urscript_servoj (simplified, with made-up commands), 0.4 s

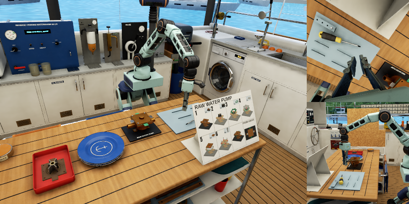R joints -16 35 -20 83 13 64 129, 587 26 128, 0 0 -100, 71 -71 0, 16. Torso joints 238. Base. Camera 1389 -648 745, -75 43 -50, 47 88 5
servoj([-0.2781, 0.6089, -0.3458, 1.4478, 0.2189, 1.1188, 2.2531])
rq_move(226)
set_torso([0.238])
set_base([0.000, 0.000, 0.0000])

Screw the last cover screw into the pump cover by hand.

servoj([-0.3443, 0.7250, -0.2114, 1.2390, 0.1564, 1.1876, 1.9718])
set_base([0.000, 0.000, -0.0001])
